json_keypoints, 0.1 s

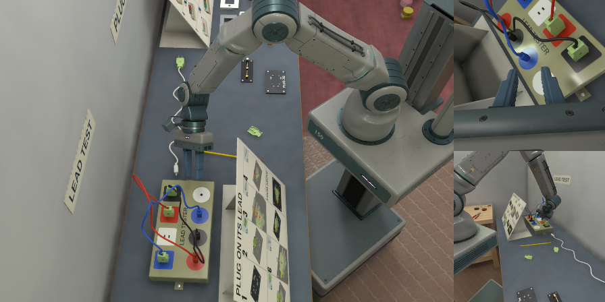R 544 -184 139, 45 56 -70, 32 -83 -46, 31. Base. Camera 844 381 1238, -32 -44 -84, -80 60 -1
{"arm": {"points": [490.3, -251.9, 222.2, 536.0, -163.4, 150.6, 552.2, -205.5, 127.0]}, "base": [0.0, 0.0, 0.000]}

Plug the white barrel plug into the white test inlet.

{"arm": {"points": [490.3, -263.1, 225.8, 538.3, -174.3, 156.1, 547.7, -215.9, 128.2]}, "base": [-0.1, 0.0, 0.000]}
